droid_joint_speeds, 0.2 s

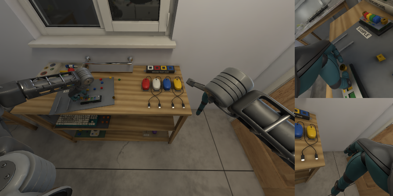R joints 97 15 -84 90 -119 88 -106, 578 39 236, 0 0 -100, 100 0 0, 96, tips 15 -12 123, 21 106 124, 4 106 125, -13 107 122. L joints 82 102 -101 103 65 -101 143, 264 674 31, 0 0 -100, 77 -63 0, 17, tips 18 -25 107, 17 -69 108, 6 -44 74, -10 -40 66. Torso joints 388. Camera 216 49 625, 46 40 -80, 66 -76 0

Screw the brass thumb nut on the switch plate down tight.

[0.00, 0.00, 0.00, 0.01, 0.00, 0.00, 0.00, 0.00, 0.000, 0.000, 0.000, 0.000, 0.000, 0.000, 0.000, 0.000, 0.000, 0.000, 0.000, 0.000, 0.00, 0.00, 0.00, 0.00, 0.00, 0.00, 0.00, 0.88, 0.000, -0.029, 0.000, -0.001, 0.029, 0.002, 0.000, 0.000, 0.000, 0.000, 0.000, 0.000, 0.000]
